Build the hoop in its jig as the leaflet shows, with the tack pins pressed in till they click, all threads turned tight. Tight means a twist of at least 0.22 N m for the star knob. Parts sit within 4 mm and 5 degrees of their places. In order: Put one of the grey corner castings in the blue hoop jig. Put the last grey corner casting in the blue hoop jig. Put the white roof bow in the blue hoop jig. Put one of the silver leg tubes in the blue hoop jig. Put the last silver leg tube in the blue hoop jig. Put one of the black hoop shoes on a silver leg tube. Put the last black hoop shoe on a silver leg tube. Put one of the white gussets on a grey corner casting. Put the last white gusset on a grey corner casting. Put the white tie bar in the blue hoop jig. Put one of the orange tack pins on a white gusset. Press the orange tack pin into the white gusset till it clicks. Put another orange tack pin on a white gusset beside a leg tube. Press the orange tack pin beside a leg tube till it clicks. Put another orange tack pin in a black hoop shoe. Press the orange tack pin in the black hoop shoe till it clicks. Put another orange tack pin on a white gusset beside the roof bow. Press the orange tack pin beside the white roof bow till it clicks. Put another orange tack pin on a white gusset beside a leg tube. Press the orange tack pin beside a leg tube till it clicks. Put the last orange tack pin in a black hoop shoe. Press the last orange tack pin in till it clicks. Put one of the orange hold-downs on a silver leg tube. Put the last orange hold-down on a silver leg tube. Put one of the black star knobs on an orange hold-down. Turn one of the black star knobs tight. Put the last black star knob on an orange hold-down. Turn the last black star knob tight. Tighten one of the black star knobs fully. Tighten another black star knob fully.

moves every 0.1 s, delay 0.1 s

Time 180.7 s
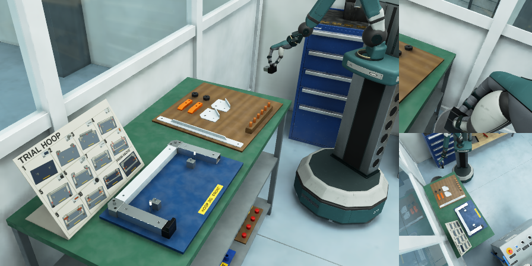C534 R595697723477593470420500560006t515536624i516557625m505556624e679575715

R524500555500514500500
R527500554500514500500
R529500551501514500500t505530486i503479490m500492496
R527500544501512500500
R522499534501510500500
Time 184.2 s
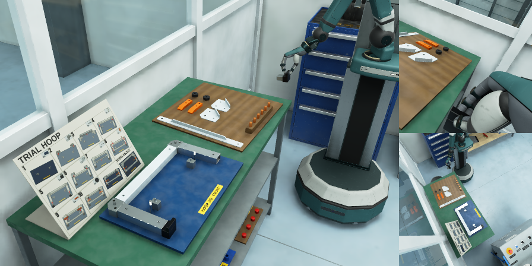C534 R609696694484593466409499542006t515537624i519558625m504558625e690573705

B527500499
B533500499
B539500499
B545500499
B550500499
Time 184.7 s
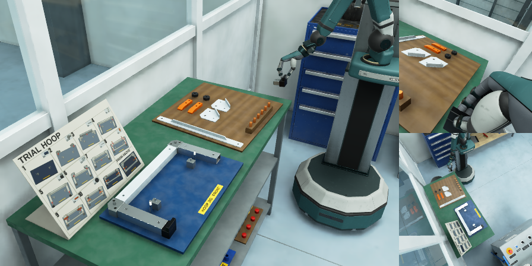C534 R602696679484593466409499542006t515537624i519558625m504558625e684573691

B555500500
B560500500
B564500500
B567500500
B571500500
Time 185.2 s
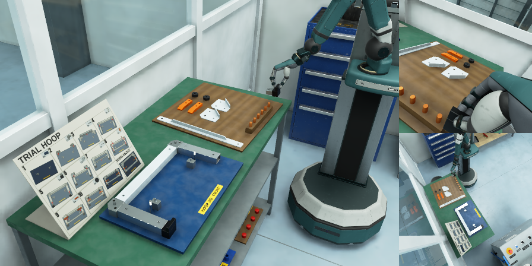C534 R587696648484593466409499542006t515537624i519558625m504558625e668573658

B573500500
B574500500
B575500500
B576500500
B577500500
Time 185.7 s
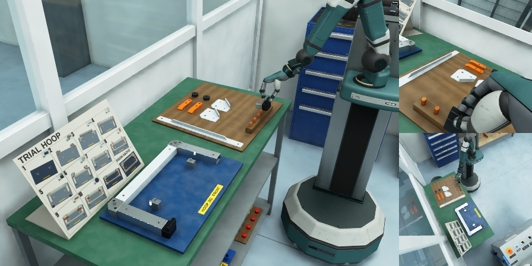C534 R571696613484593466409499542006t515537624i519558625m504558625e651573623

B576500500
B574500500
B572500500
Rt502527487i500477489 B570500500
B567500500
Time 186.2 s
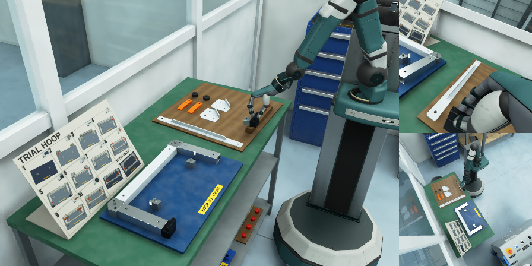C534 R555697582484593466409499542006t515537624i519558625m504558625e638573595

B564500500
Ri498482492m500489495 B560500500
B555500500
Rt505529487i497485493m500489494 B549500500
B544500500
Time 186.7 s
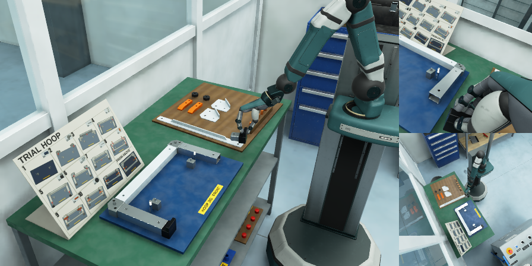C534 R541697551484593466409499542006t512536624i525555625m503559625e621573561

B538500500
B532500500
Rt507529488i496484493 B526500500
B520500500
B513500500
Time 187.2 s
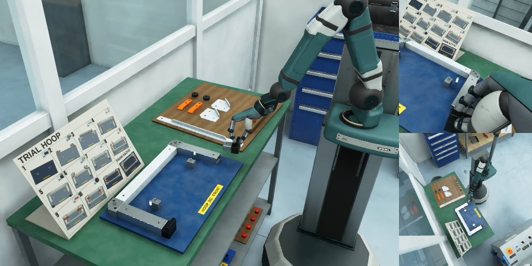C534 R534697537484593466409499542006t512536624i523556625m503559625e615573547

Rt508529487i497482492
hold
hold
hold
hold
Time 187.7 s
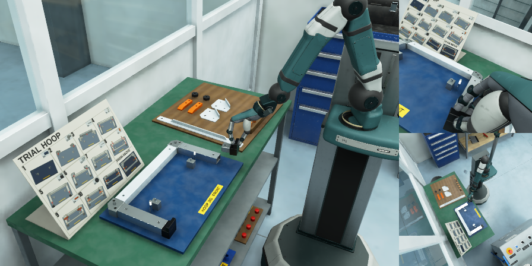C534 R533696536484593466409499542006t514536624i526556625m503559625e614573546

hold
hold
B507500505
B522500515
Rt508529486 B537501526
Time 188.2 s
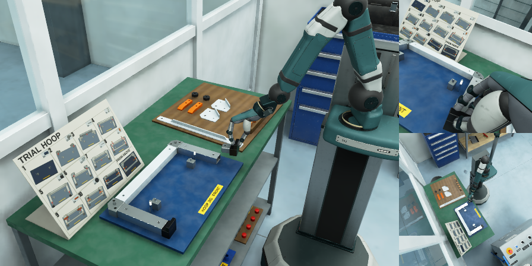C534 R532696531484592465409499540006t514536624i526556625m503559625e613573542

B545501531
R500500499 B543501529
Ri493481491 B532501522
B515500511
hold
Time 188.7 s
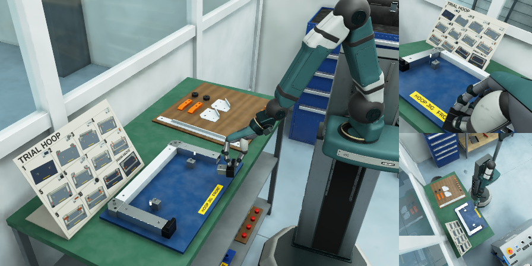C534 R528697503487593465405499532006t516536624i529555625m503558625e608573523

R501498503
hold
hold
Rt507531485i490482490m502488494
hold
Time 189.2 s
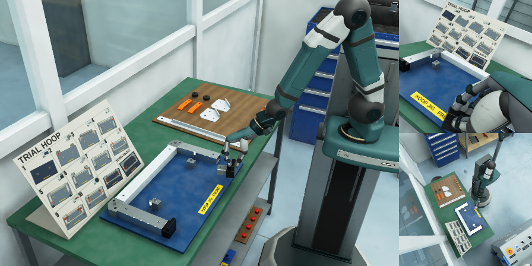C534 R528696504487593464405499532006t516535624i528554625m503558625e607573523

hold
hold
R501502511500502501500t507530486i494478489
R501504523501505501500
R502507534501507501500
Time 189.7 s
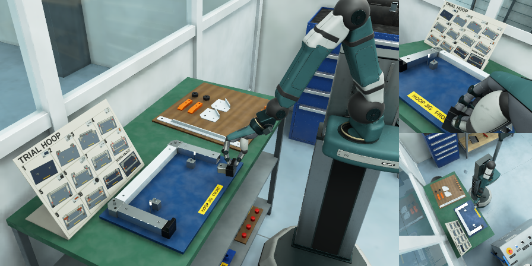C534 R528697508485593465407499535006t518536624i523557625m504556624e607574524

R504508541502509502500i497478489m500492496
R506509545502509502500
R508510546503510502500
R509515543502509502500t503530487
R509520536502508502500
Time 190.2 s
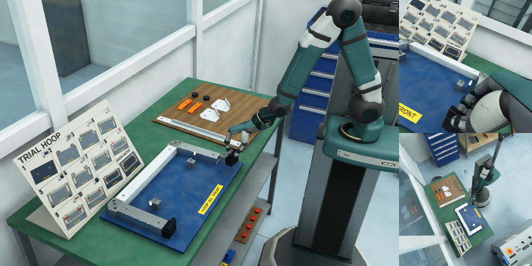C534 R531703530477593471414494550005t519536624i521557625m504555623e602576530

R506524523
R503522511501502500500
R501516504
R500509502t502530486m501494497
R500504501
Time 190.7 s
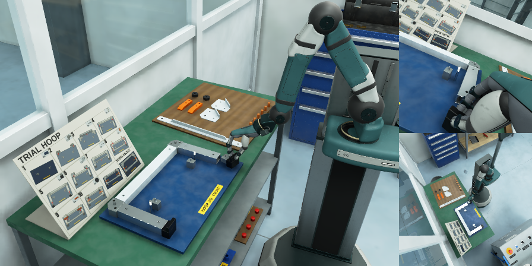C534 R532712535475593473416493554006t519536624i521557625m504555623e593581534

hold
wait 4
R501499500
hold
Rt501530486
hold
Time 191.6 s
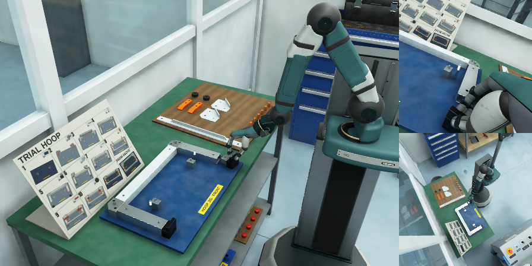C534 R532713536475593473416493554006t518536624i521557625m505555624e592582534

hold
R499500499503497500500
R499500498505494501500
R498500496508491501500
R499500496509490501500
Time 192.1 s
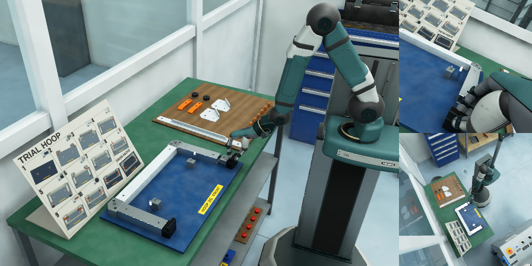C534 R532713535476594476413490549006t516536624i521557625m505556624e592582534

R499500496508491500500
R499500497506493500500
R499500498504496501500
R499500499502498501500
R500500499501499500500
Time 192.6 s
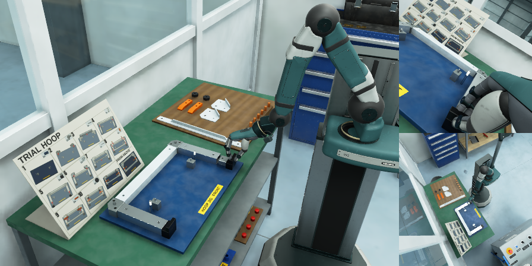C534 R531713534477596484408484536006t516536624i521557625m505557624e591582533

hold
hold
hold
R501500501498502501500
R501500502496504501500
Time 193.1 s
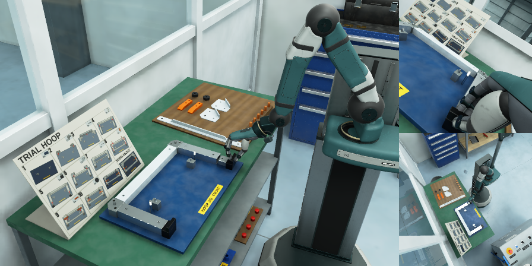C534 R531713534477596484408484536006t516536624i521557625m505557624e591582533

R501500503496505501500
R501500503496505501500
R501499502497503501500
R501499501
hold
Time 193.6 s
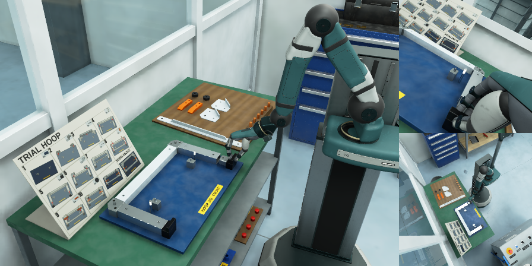C534 R532713535475595480411486543006t516536624i521557625m505557624e590583533

R500499500500501500500
hold
hold
R500500500
R499501501500500500500
R497501502
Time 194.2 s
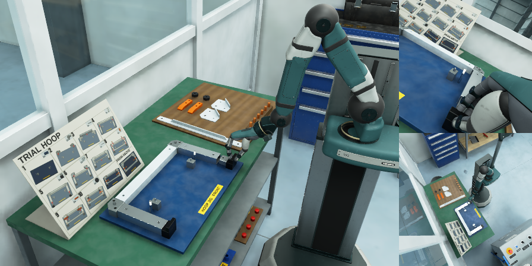C534 R531714535475595480411486544006t516536624i521557625m505557624e590583533

R496500502
R495500503
R495500503500501500500
R495500503
R495501503
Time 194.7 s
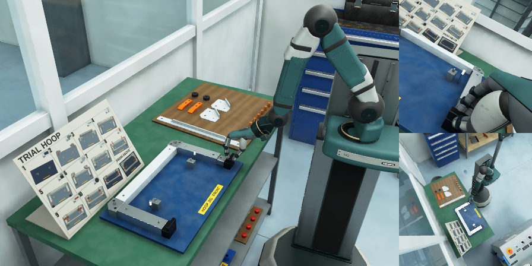C534 R529714536475595480411486544006t516536624i521557625m505557624e590583534

R495501503501500500500
R495501503
R495501503
R494501504
R494501504
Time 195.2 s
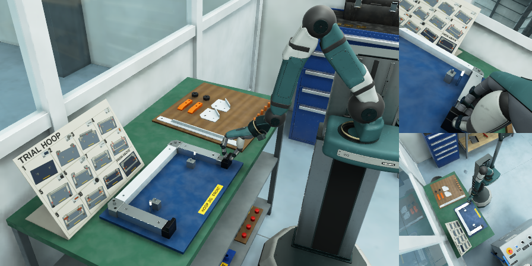C534 R527714537475595480411486544006t516536624i521557625m505557624e589584534

R495501503
R495501503501500500500
R494501504
R494501504
R495501503
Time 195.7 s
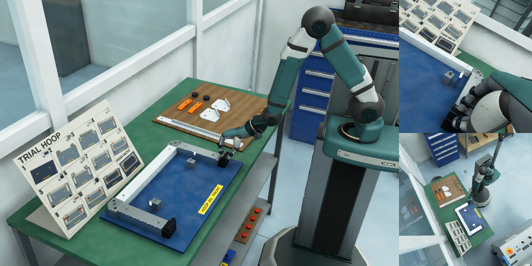C534 R523714538475595481412486544006t516536624i521557625m505557624e588585535

R495501503
hold
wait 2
R500501502
R501501503
hold
